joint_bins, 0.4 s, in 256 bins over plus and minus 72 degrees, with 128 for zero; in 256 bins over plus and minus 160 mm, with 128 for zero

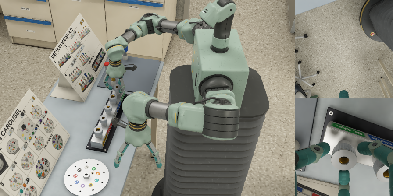R joints 64 49 -74 111 -144 113 136, 449 -248 939, 0 -1 -100, 40 92 0, 46, tips 0 -31 147, 27 15 147, -27 16 146. L joints -9 126 10 130 -84 80 -72, 326 359 1162, 0 0 -100, 0 -100 0, 142, tips 0 82 147, 71 -41 147, -71 -41 147. Torso joints 454. Base. Camera 298 1178 2190, 0 -73 -68, -100 -1 1

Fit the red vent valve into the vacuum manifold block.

138 132 126 128 135 131 110 66 128 130 128 126 127 128 129 127 128 128 128 128 128 128 128 128 255 128 128 128 128 128 128 128 128 128 128 128 128 128
